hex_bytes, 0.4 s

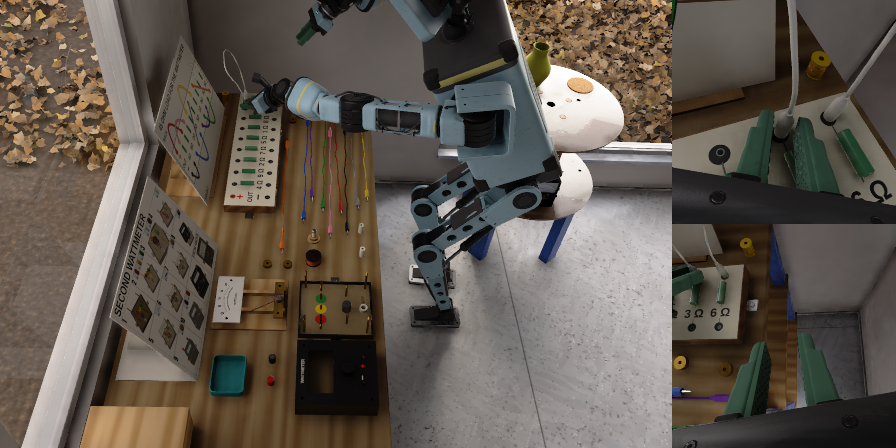R -64 1238 1969, -66 74 -14, -20 0 98, 24. L -238 1368 1770, -71 57 42, 51 -1 86, 18. Base. Camera 1420, 3 74 67, 100 -4 0

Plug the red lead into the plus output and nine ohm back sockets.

8067FA7F08037F57F0C7A7F17EE7A38057D081EC56800800800
